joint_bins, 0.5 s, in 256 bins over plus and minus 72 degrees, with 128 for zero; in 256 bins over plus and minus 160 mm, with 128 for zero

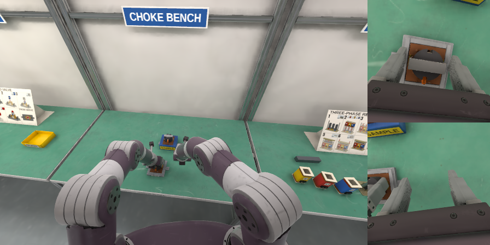R joints -24 20 74 52 137 -17 70, 511 -33 124, 41 -3 -91, -10 -100 -1, 68. L joints -6 35 67 54 124 3 51, 540 128 60, 43 -9 -90, -19 -98 1, 77. Torso joints 764. Base. Camera 25 -5 885, 72 -5 -69, -7 -100 0

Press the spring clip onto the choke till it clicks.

128 128 128 128 128 128 128 183 128 119 119 146 126 128 131 208 128 128 128 128
